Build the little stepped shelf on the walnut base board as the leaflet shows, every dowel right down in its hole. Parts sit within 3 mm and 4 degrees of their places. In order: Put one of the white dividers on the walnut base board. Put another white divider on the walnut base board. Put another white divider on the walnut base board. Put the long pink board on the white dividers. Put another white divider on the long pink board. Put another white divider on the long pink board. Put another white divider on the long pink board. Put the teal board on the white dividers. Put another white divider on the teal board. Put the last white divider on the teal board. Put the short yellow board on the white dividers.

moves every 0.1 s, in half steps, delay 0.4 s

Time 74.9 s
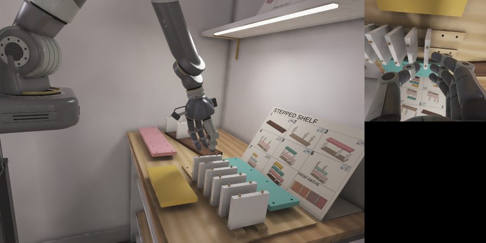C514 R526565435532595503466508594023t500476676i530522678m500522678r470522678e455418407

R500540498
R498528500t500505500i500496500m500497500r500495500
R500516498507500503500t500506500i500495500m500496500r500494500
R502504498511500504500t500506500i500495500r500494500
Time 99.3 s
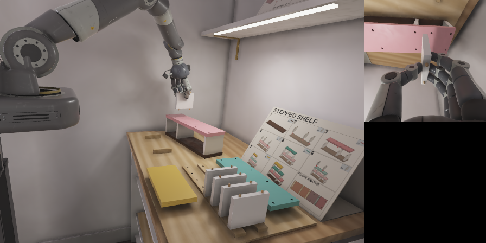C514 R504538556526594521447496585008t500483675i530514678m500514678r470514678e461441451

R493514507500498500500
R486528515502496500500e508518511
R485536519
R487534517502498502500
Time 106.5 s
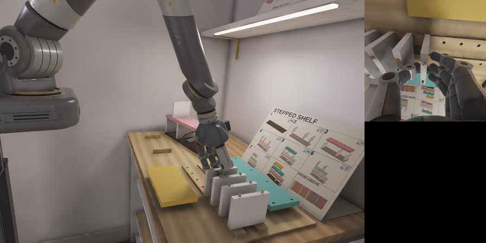C514 R535579412531595504467507594018t500478676i530519679m500519678r470518679e467429387

R500500500t500524488i500488494m500489494r500488494
Rt500531483i500484492m500484493r500484492
Ri500484493r500484493
Rt500529485
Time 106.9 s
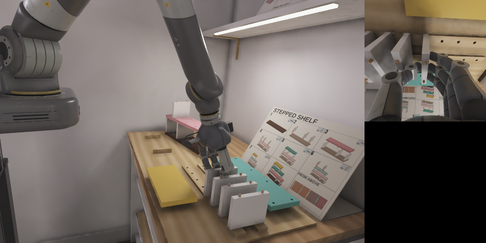C514 R535579412529595511467499594011t500481677i530515679m500515679r470514679e466432375

R498482500
R498454500
R499434518500498500500
R498428547500496500500
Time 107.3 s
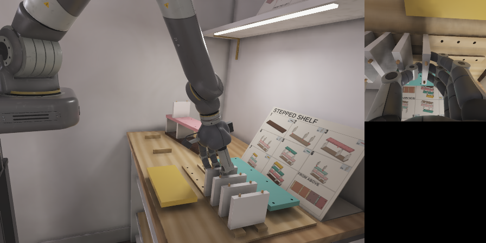C514 R535579412529595512467499594008t500483676i530514678m500514678r470514678e466432375

R497440576500494502500
R494458594502494502500
R495470600502494500500
R496472602500494500500
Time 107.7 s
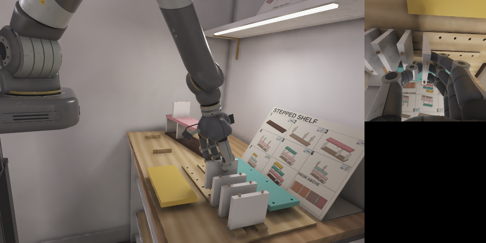C514 R535571413529595512466499594008t500483675i530514678m500514678r470514678e461429373

R493472601500494502500
R493472601502494502500
R495470600502494500500
R496470602502492500500e513506540
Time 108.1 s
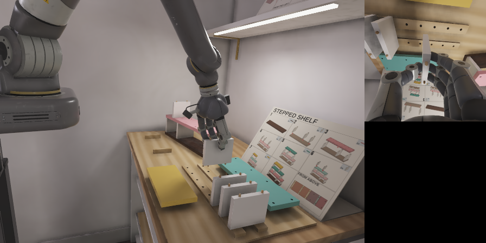C514 R534560432528595514462498593008t500483675i530514678m500514678r470514678e460425380

R496472602502492500500e515510540
R495472600502494500500e516510544
R493472601500494500500e516512546
R493470601500494500500
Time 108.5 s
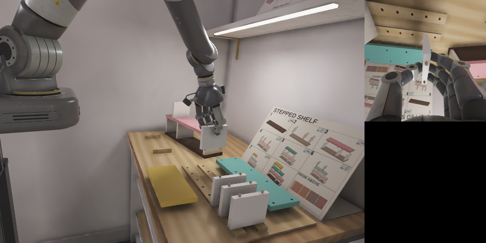C514 R533555451527595515459497591008t500483675i530514678m500514678r470514678e462424390

R495470600502494500500
R495470600502494500500
R493472599502494500500
R493474599502494500500
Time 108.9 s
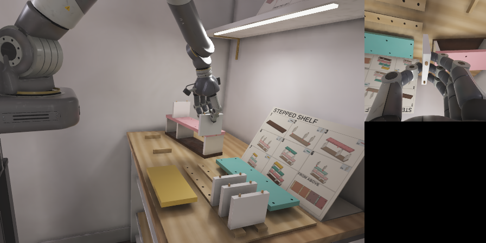C514 R532548477526595517454497589008t500483675i530514678m500514678r470514678e465427400

R495476586502494500500
R497480563
R498488537500496500500
R499494514
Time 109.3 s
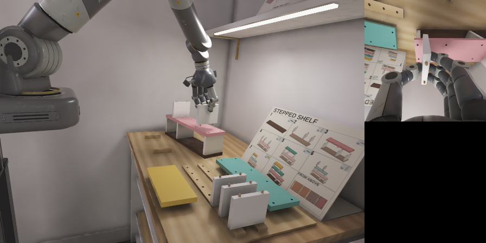C514 R531542499524595519450496586008t500483675i530514678m500514678r470514678e468430411

R500498502502500500500
hold
hold
R495514507
